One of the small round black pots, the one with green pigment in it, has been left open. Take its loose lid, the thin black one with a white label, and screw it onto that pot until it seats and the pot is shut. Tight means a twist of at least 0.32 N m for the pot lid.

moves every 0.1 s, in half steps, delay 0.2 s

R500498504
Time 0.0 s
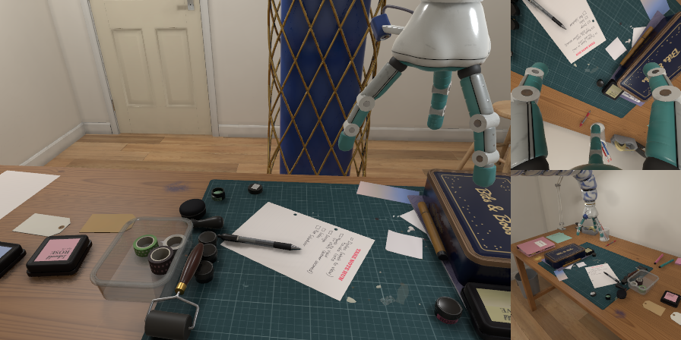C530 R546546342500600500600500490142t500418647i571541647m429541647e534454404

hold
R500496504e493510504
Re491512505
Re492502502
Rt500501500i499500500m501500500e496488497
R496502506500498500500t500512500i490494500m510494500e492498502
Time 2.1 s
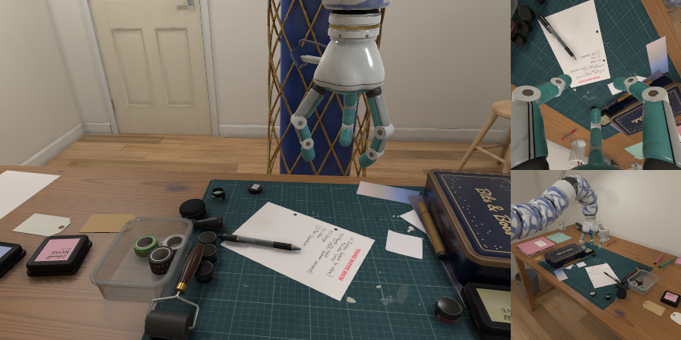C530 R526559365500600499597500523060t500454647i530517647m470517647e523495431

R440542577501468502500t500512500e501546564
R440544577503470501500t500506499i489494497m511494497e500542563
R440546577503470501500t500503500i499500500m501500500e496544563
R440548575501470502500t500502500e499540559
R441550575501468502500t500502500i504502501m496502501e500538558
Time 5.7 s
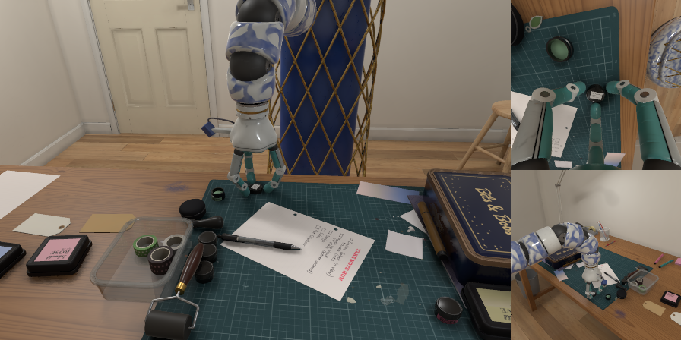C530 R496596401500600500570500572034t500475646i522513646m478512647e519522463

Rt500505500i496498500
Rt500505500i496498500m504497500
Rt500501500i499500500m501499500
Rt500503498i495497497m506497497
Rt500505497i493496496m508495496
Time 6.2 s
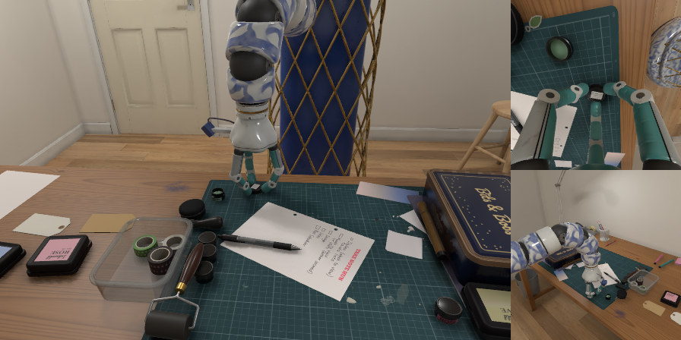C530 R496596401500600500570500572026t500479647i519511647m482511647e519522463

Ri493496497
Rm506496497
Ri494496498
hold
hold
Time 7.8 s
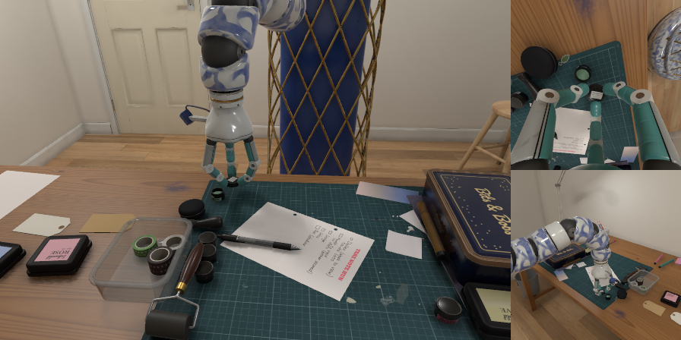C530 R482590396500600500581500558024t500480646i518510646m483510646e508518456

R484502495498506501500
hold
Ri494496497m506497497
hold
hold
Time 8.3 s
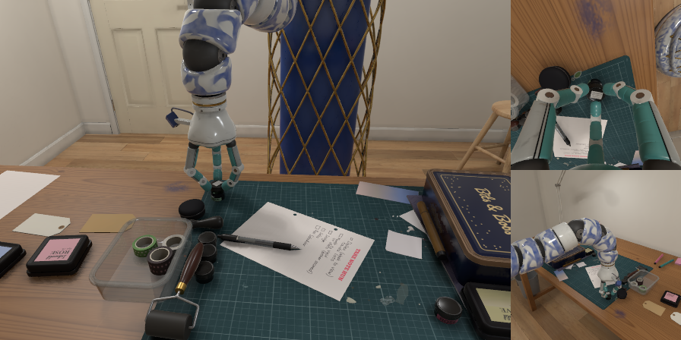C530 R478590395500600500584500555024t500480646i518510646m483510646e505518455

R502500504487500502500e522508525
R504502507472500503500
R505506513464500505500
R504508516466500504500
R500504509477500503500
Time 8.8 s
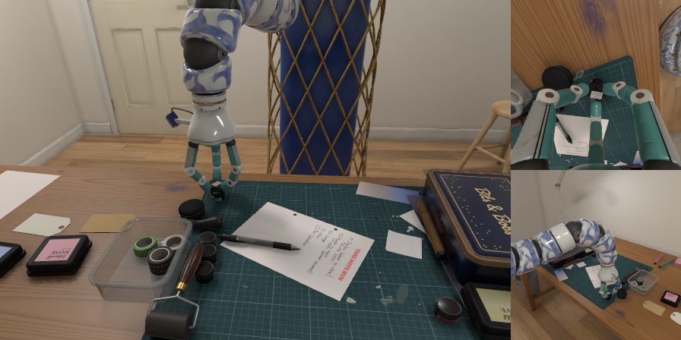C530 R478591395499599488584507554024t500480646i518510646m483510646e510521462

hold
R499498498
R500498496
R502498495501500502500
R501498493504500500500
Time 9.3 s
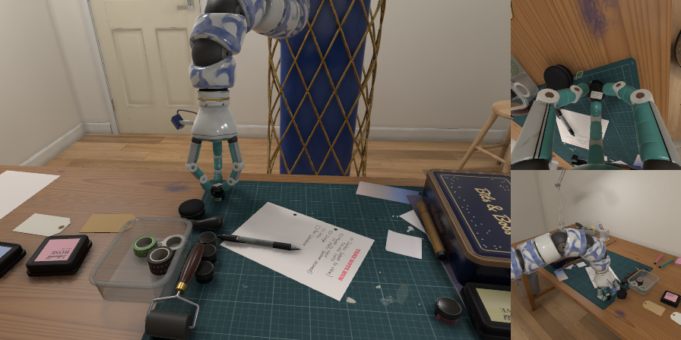C530 R478592396498597478584514553024t500480646i518510646m483510646e513524469

R501500493513500500500
R500500491521500498500
R501500493526500498500
R502502495528500497500
R500498496523500497500
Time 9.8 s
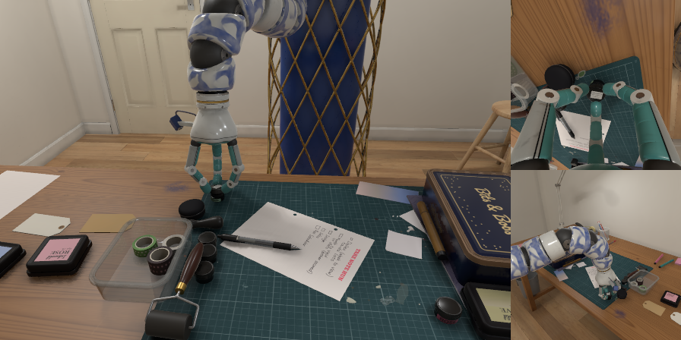C530 R478592394499599486584509554024t500480646i518510646m483510646e509522461

R501502497517500498500
R500502500
R500502500
hold
hold
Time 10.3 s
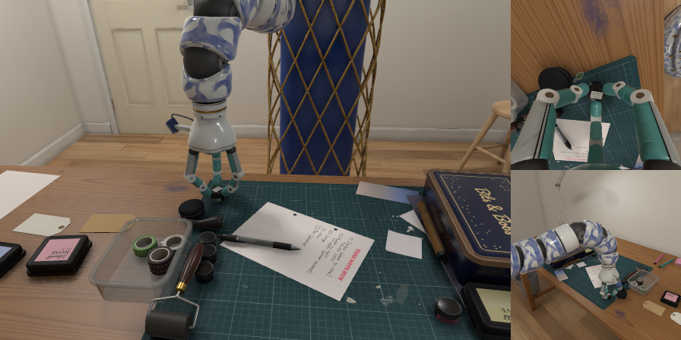C530 R478593393500600500584501555024t500480646i518510646m483510646e504519454

hold
R503496501500504500500t500511495i486492493m513492494
R503496501500508500500t500519490i477486485m523487486
R501494502500510500500t500524487i471483479m529483480
R501494502500512500500i471483479
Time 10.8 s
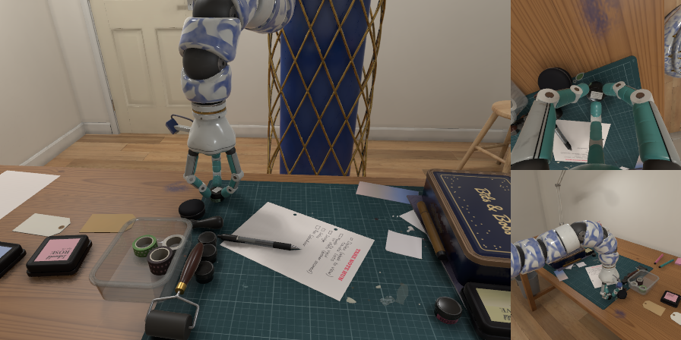C530 R478593393500600500584500554023t500480646i517510646m484510646e504519454

R501498502500516500500t500519490i475486484m524486483
R501500502500518500500t500518490i475486483m524486483
R501500502500520500500t500519489i476484482m524484481
R502502504500522500500
R504502503500528500500
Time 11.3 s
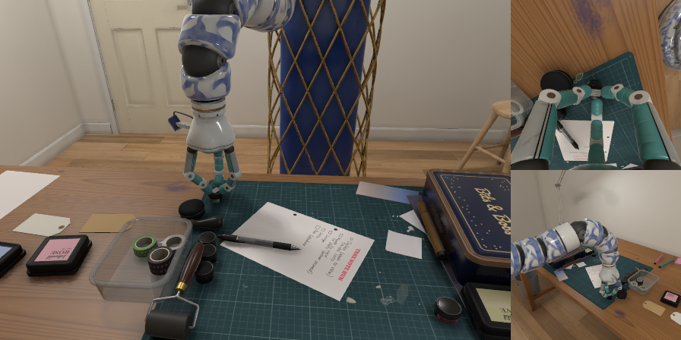C530 R478592393500600500590500544015t500484644i513510644m488509644e504518454

R504504503500536500500
R503506501500550500500m514491488
R501506502500566500500i485481485m500500502e501492497
R501506502500586500500t500513492i490482488m495503507
R503504501500604500500t500490507i516505510m477513518
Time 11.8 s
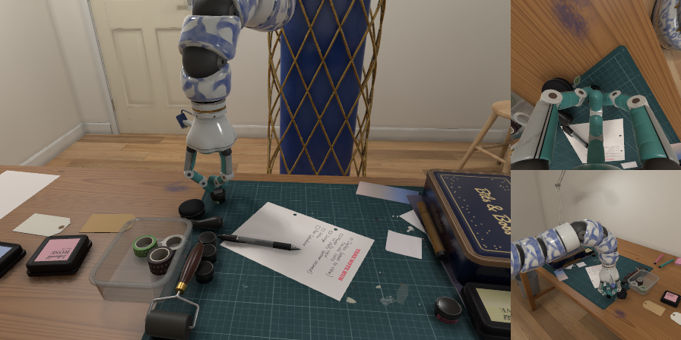C530 R478593393500600500598500519003t500492640i498508638m511494627e504518454

R501500502500614500500i516503510
R503500501500606500500t500491506
R503500501500484500500i516502508m482513514
Ri515501508m487511510
R501504502i516503508
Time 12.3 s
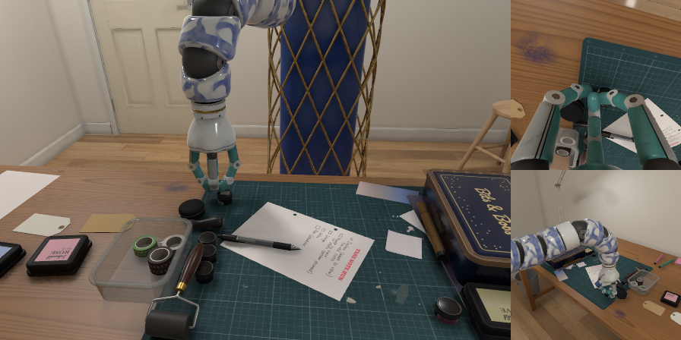C530 R478593393500600500585500448004t500484646i503508641m494500640e505516453

Ri518503508m496506503
Ri519503508m497506502
Rt500499500i521503508m497506502
Ri522504509
R503506505i524504509m498505501
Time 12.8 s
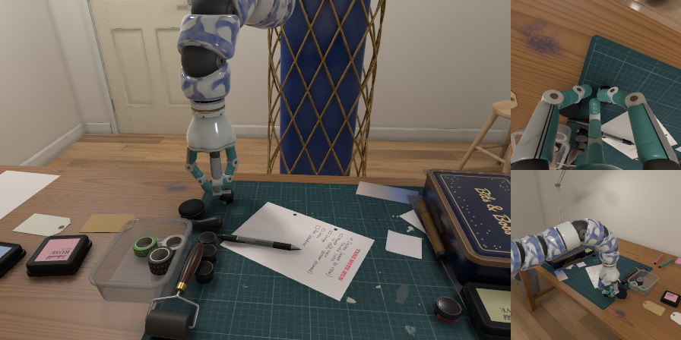C530 R478592393500600499596500473011t500484646i506507642m486507646e504516453

R503502505i525504509m499504501
R503496505503496501500i525505509
R503494505503492501500i524507508
R505492502501480502500t500495500i523514505m496501499
R509490500501458502500i498505498m497500499
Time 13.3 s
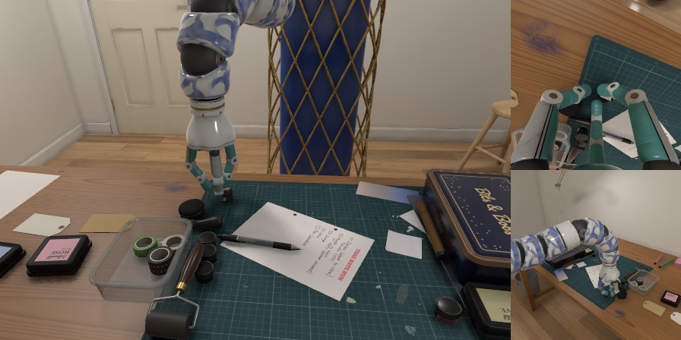C530 R478591393500600500597500474025t500483646i524505649m484512648e504516453

R514492497500434500500i488500495m497499499
R521496496500412500500t500498500i484497495e507498496
R521498494500400500500
R522498495500400500500
R518498495500412500500
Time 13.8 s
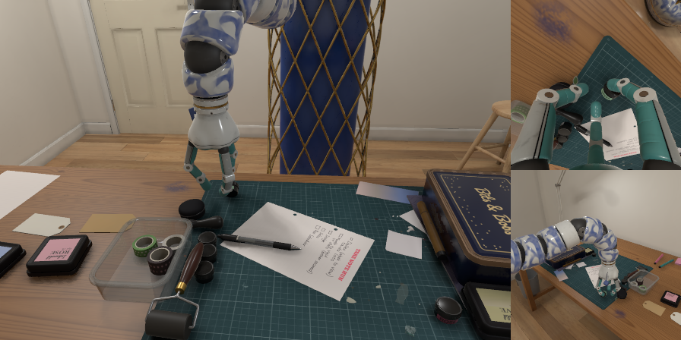C530 R480590392500600501599500516030t500478646i522512647m481511647e506516453

R514498497500434500500i499500500
R509500500500458500500
R505500502
R504498503500492500500
R501498502
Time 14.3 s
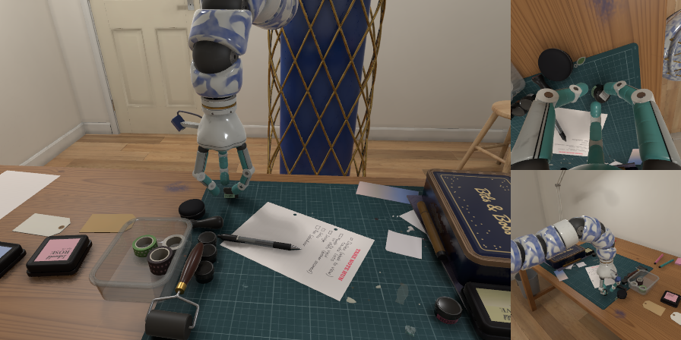C530 R483590391500600500576500565028t500478646i519511647m481511647e507517453

hold
hold
hold
hold
hold
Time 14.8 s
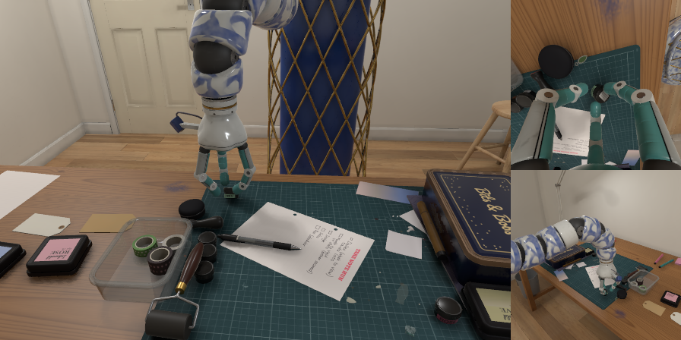C530 R483590391500600500576500565028t500478646i519511647m481511647e507517453

R502500504
hold
hold
hold
hold
R504496498
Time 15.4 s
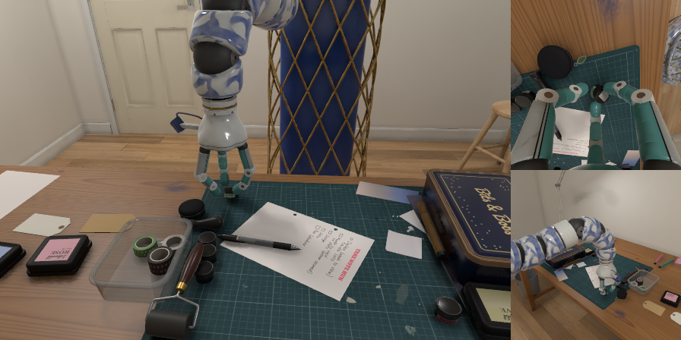C530 R483591392500600500576500565028t500478646i519511647m481511646e507517453

R505496497
R509494495
R510494497
R512492501
R513492503
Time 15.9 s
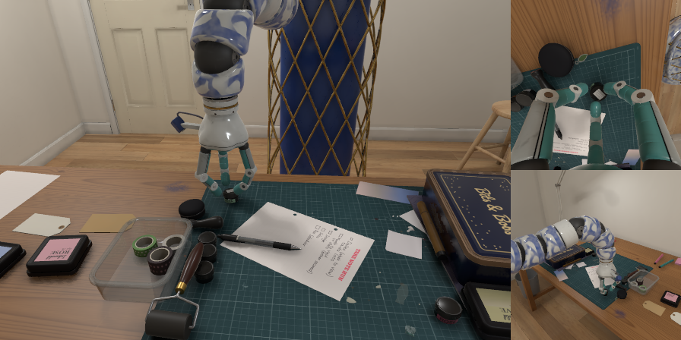C530 R484590391500600500576500565028t500478646i519511647m481511646e507516452

R511492504
R508494503
hold
R504498503
hold
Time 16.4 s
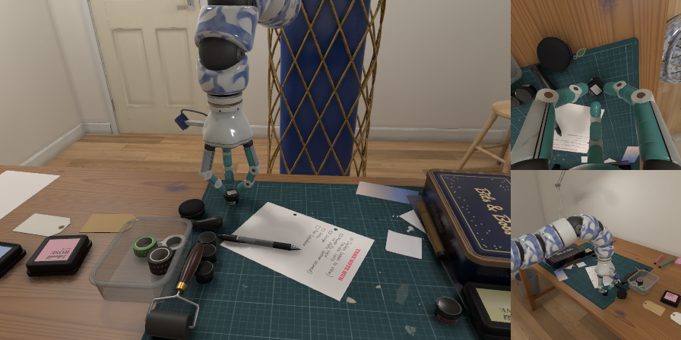C530 R485589391500600500576500565028t500478646i519511647m481511646e509516453

hold
R501498502t500510500i491495500m509495500
Rt500508497i489494495m510494495
R501500502t500503500i496498500m503498500
Rt500504500i496498500m504498500
R501502502t500501502i500500503m500501503
Rt500503501i498499501m503499501
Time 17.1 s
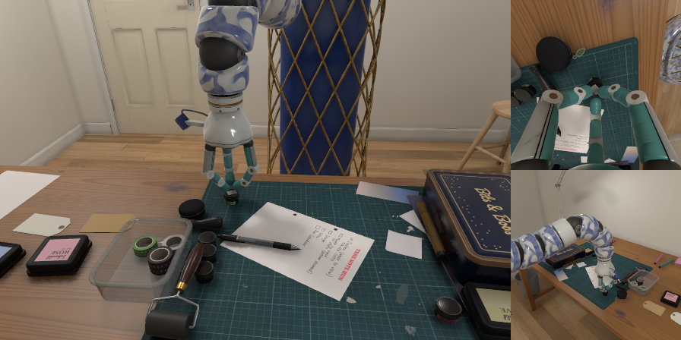C530 R485589391500600500576500565013t500485646i512507646m487507646e509516453

Rt500508496i489494494m511494494
R501500502t500520489i476486483m524486483
R501504502t500500501i500500501m500500501
R501506502t500496503i504503503
R503508501500504500500t500496502m496503503
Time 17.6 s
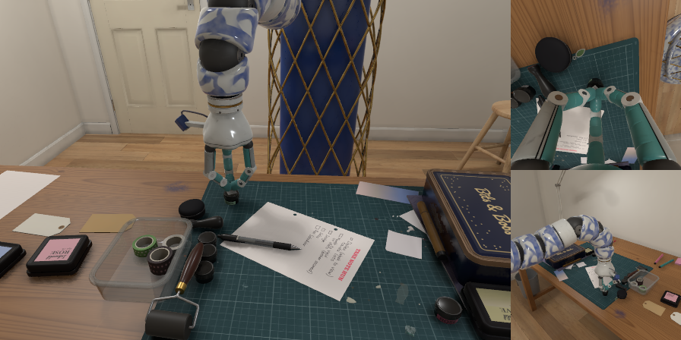C530 R485590391500600500576500565000t500492644i506503644m494503644e508517453

R504508503500512500500
R502508504500534500500
R502510504500560500500
R502510504500588500500
R502510504500606500500
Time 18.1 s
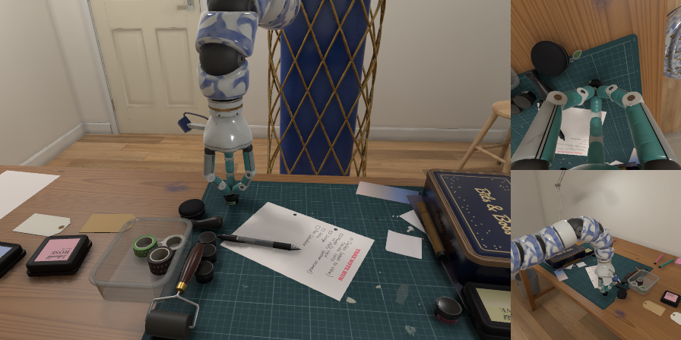C530 R485591391500600500586500552005t500489646i509505646m491506646e508517453

R502510504500618500500t500499501i501501501m498500501
R502510504501622502500e506492499
R502510504501624502500e504492498
R502510504501622502500i502502501e501496497
R500510504500622500500e498498501
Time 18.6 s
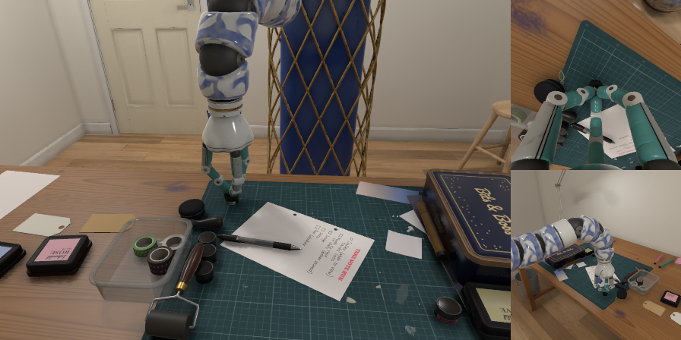C530 R485591391500600500596501470005t500489646i509505646m491506646e509515452

R502510504500624500500e497496499
R502510504500624500500t500498502m498500502
R502510504500624500500i503501502
R502510504500622500500t500497502i503501502m497499502
R502510504500624500500
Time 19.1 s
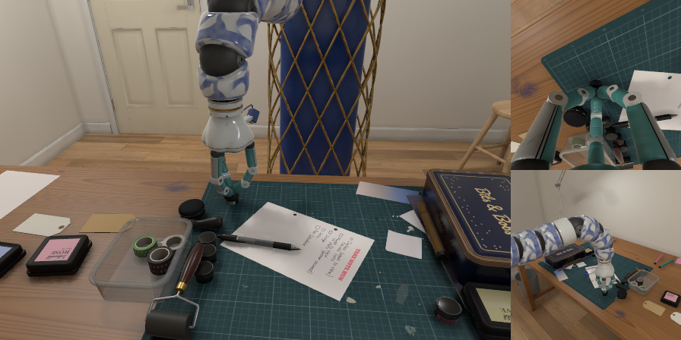C530 R485591391500600500535500406005t500490646i509506646m491506646e509514452

R502510504500624500500
R502510504500624500500t500496502m496499502
R502510504500622500500
R502510504500622500500
R502512504500624500500t500495502m495499502
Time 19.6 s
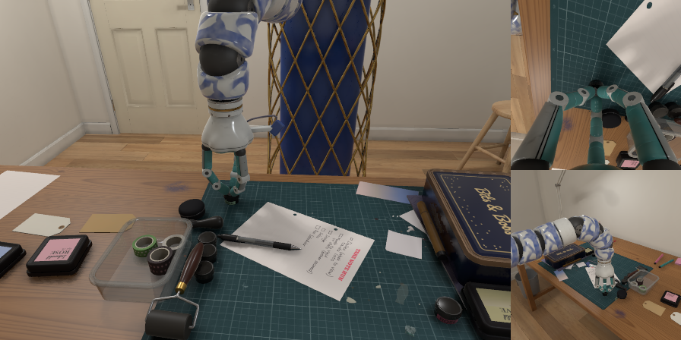C530 R485591391500600500440500420005t500490646i510506646m491506646e509513452

R502512504501624502500i503502502
R502512504501624502500
R502512504500622500500t500495502m494499502
R503512505500622500500
R503512505500624500500t500495502m494499502e499500503
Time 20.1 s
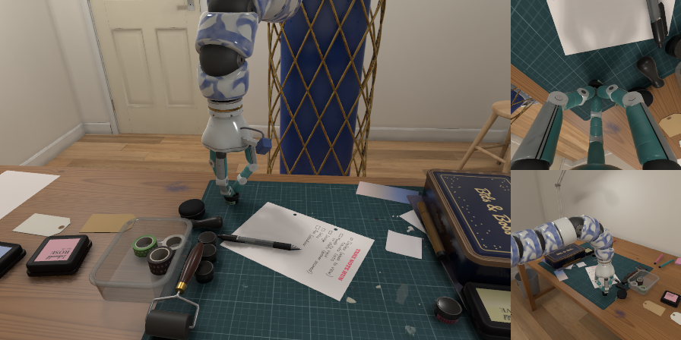C530 R485591391500600500401500490005t500489646i509505646m491506646e509513452

R504510503501624502500i504503502e502498499
R504510503501624502500t500495502e502498499
R504510503500622500500m493499502e498502501
R504510503500622500500i504503503e498502501
R504510503500622500500t500494502i504504503e498502501
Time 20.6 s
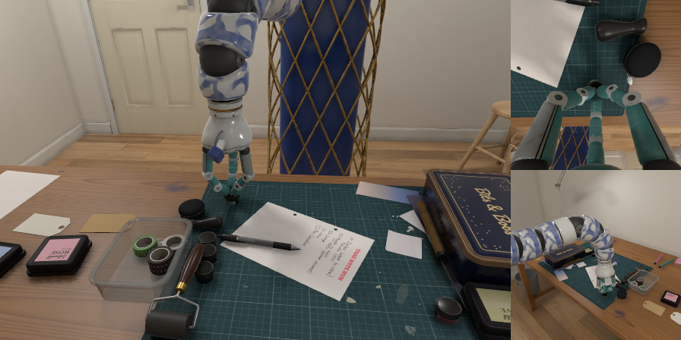C530 R485591391499600500431499573005t500489646i510505646m491505646e509512452

R504510503500624500500e496504502
R503510501500606500500m494501503
R503506501500568500500
R502500499t500495503
R502496499i504506503m494502503
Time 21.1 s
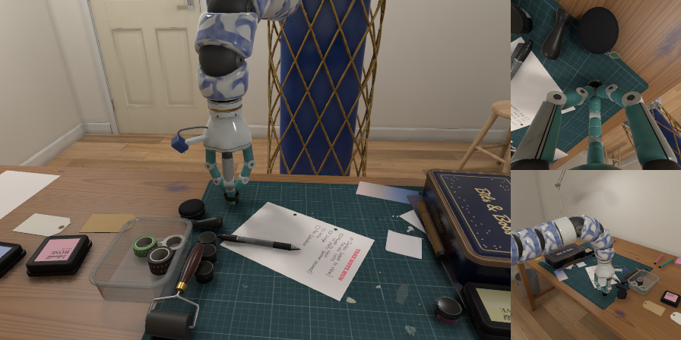C530 R485591392500600500505500600006t500488646i510504646m490504646e509512452

R502492499500498500500
R502490499500492500500t500498501
R503488501500474500500t500493498i513508500m488507500
R503490501500446500500t500489498i514507499m488509499
R503494501500418500500t500490498i509504498m492507498
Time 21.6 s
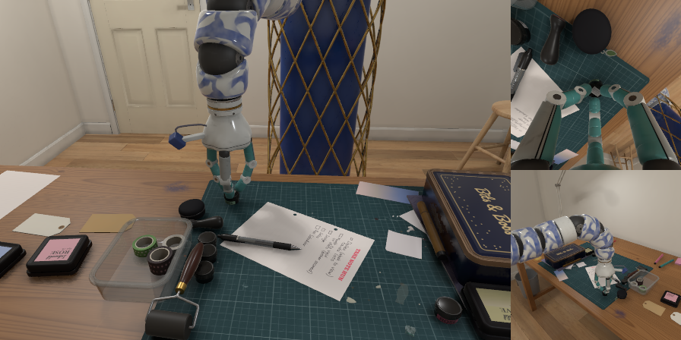C530 R485590391500600501503499600019t500483648i514510649m484507649e510511452

R503496501500396500500i504501498m497504498
R503498501500384500500i500499499
R501498502500380500500e500500500
R501498502500378500500
R501498502500378500500
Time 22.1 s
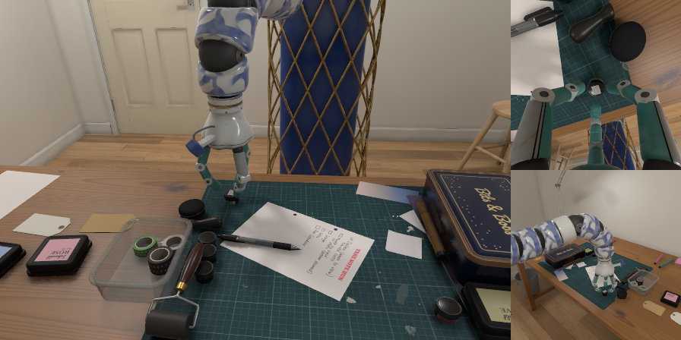C530 R485590391500600501435499576038t500473646i523514647m477514646e510512452

R503498501500378500500
R500498500500378500500e499498498
R500498500500378500500
R500498500500380500500
R503498501500378500500
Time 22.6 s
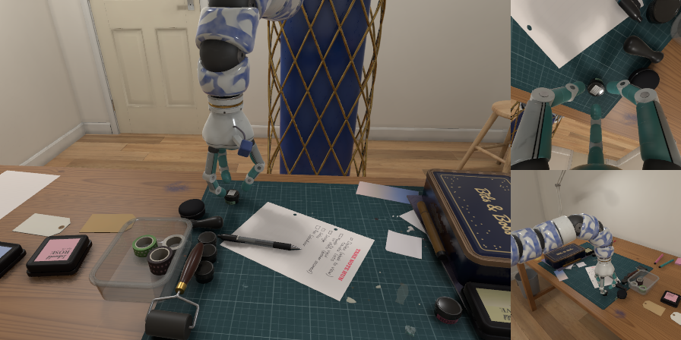C530 R485590391499600501400499494038t500473646i523514647m477514646e510512452

R503498501502384499500
R501498502502414499500
hold
hold
hold
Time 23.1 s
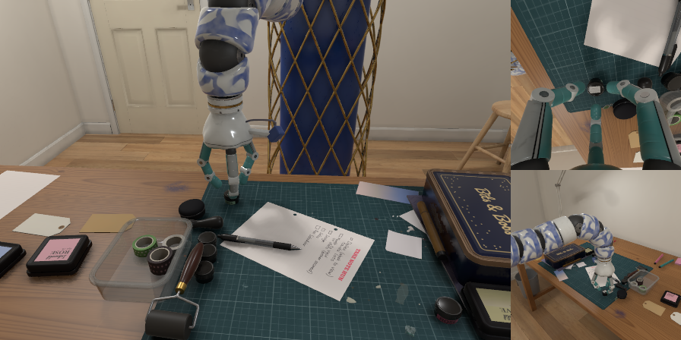C530 R485590391500600501429500429038t500473646i523514647m477514646e510513452

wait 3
R500506500
R500514500
R498518501
R500514500
R501512502
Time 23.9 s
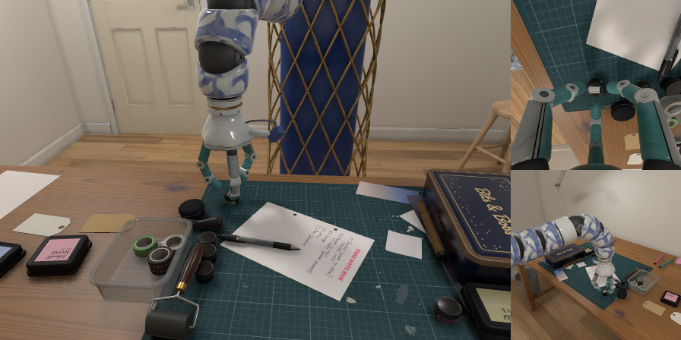C530 R485591391499600501430500429038t500473646i523514647m477514646e509514452

R503508501
R504506503
hold
hold
Rt500504500i496497500m504498500
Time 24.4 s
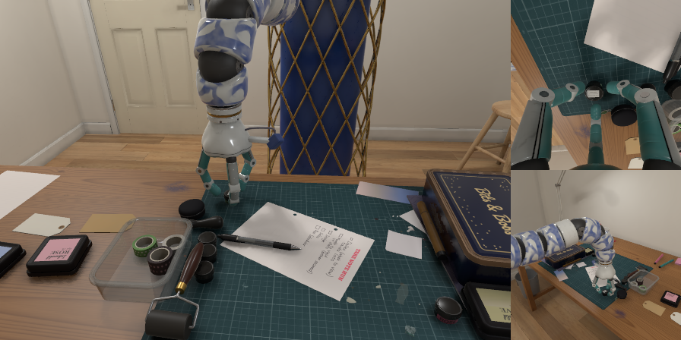C530 R485594391500600501430500429038t500473646i523514647m477514646e508515452

hold
Rt500504500i496497500
Rt500504500i495497500m504498500
Rt500504500i495498500m504498500
Rt500505500i495497500m504498500
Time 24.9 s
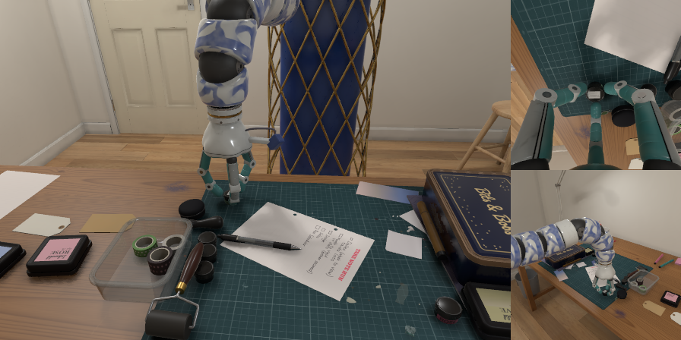C530 R485594391500600501430500429029t500477646i519511647m480512646e508515452

Rt500501500i498499499m501499500
Rt500504498i494496497m505497498
Rt500505497i492495495m507496496
hold
Rm506496497
Rt500505498i493496497
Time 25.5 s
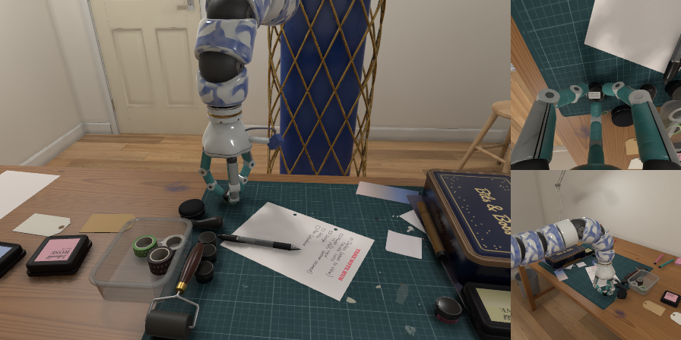C530 R485594391500600501430500429024t500479646i517510647m482511646e508515452

Ri494496497
hold
Ri495497498m504497498
Rt500504499i496497499m503498499
Rt500508496i490494495m509494495
R501498502498504501500t500515493i481489489m518489490
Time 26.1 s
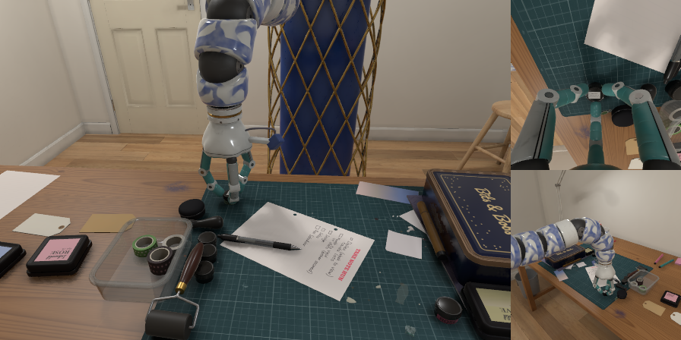C530 R485594391500600501430500429025t500479646i517510646m482510646e508515452

R501496502498508501500t500521489i475485483m525486484
R501496502500512500500t500520490m524486485
R503496501500514500500
R503498501500516500500t500518491i478487486m521487487
R503504501500518500500
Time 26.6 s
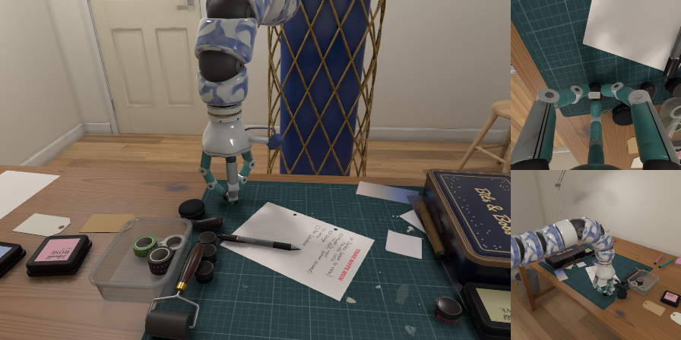C530 R484593391499600500426500432015t500484644i513507644m485508644e508514452

R503504501500522500500i479488486m521488486
R503504501500524500500t500516492i478488485m522488486
R501504502500524500500t500517491i477487484m523487485
R501504502500520500500t500518490i476487483m524487484
Ri475486482m525486483
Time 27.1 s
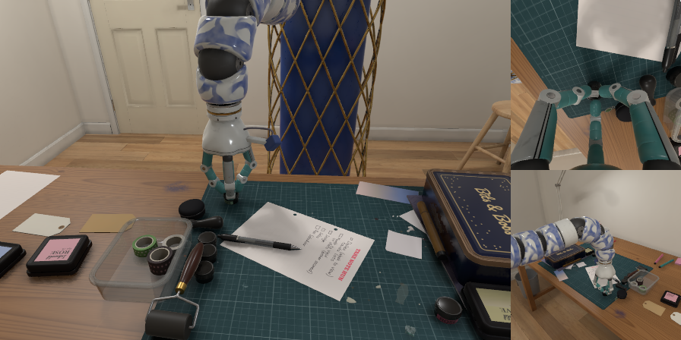C530 R485593391500600501416500445015t500484644i513506644m485508644e508514452

Rt500519489i474486481m526486482
Rt500520489i474486480m526485481
Rt500521488i473485479m527485480
Rt500522487i472485478m528484479
R502506504500508500500i471484477m529484478
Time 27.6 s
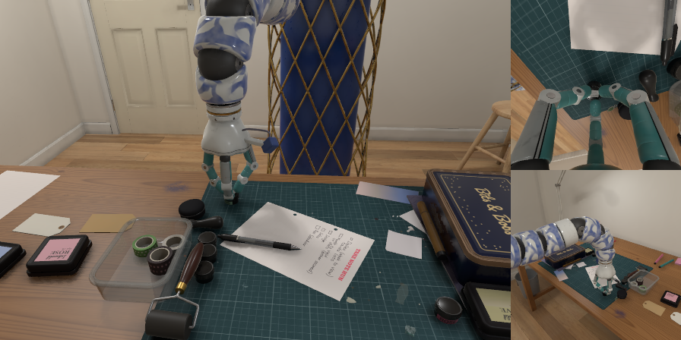C530 R485593391500600501414500450015t500484644i512506644m485508644e508514452

R503508505500522500500
R504512507500542500500
R504516507500562500500
R504518507501576502500
R505522509501586502500e500504504
R504524507500594500500
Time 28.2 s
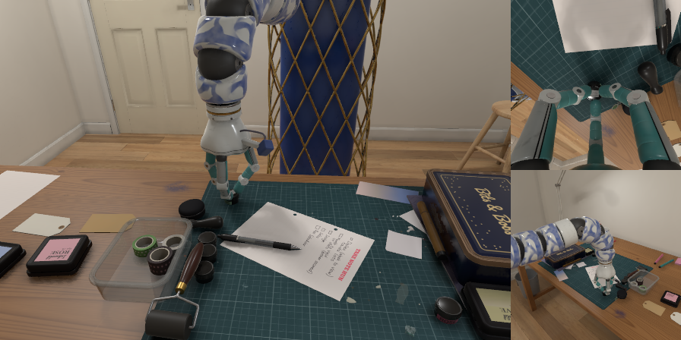C530 R484593391500600500404500474015t500484644i513506644m486508644e508514452

R504526507500598500500
R502530508500600500500
R504532507500602500500t500523486i470484476m529483477
R501534506500602500500
R501502497500494500500
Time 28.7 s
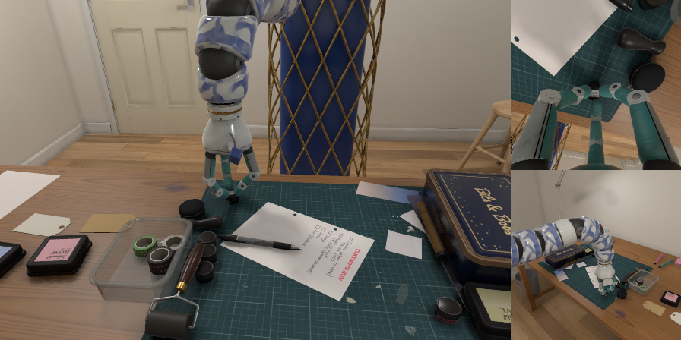C530 R485593392500600500409500541016t500484644i514506644m486509644e509514453

hold
hold
R500502500
hold
hold
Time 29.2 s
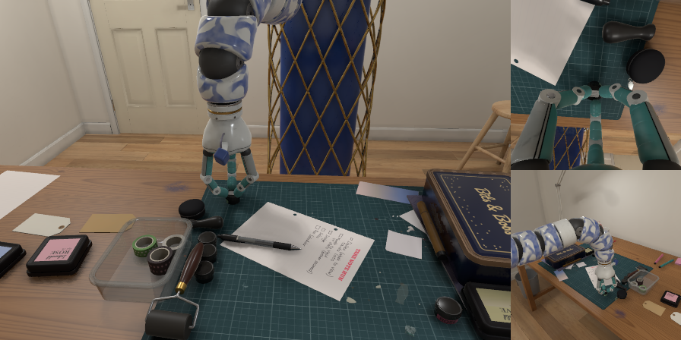C530 R485593391500600500411500546015t500484644i512507644m485508644e509514453

hold
R500508504
R501512506501504502500
R502520508501510502500
R502528508501520502500
R501534511500538500500
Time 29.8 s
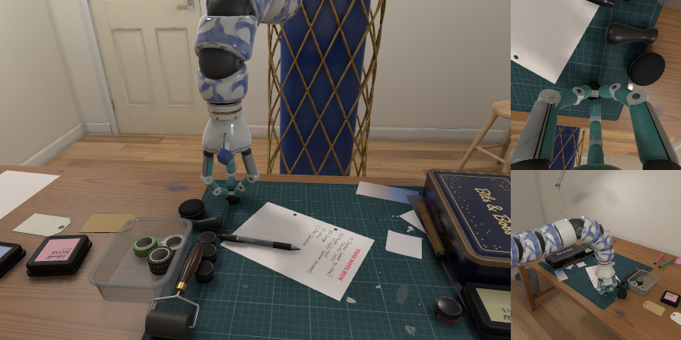C530 R485593391500600500412500547015t500484644i513507644m485508644e509514453

R501538511502554499500
R500536509502566499500t500521489i471486479m526484481
R501502497500494500500t500521488i469486478m526483480
hold
R500502496t500522487i466487476m526481478
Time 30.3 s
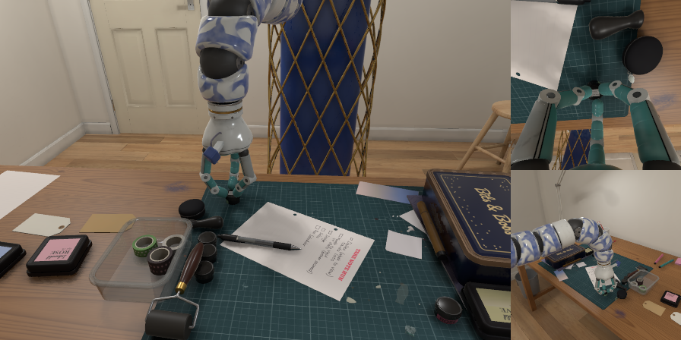C530 R485593392500600498430501572015t500485643i517503644m489511643e510515454

Rt500515491i476489481m520487483
Ri476490482m518488485
Rt500511494i480492486m514490489
Rt500510495i483493489m512491491
Rt500489506i509509506m487505507
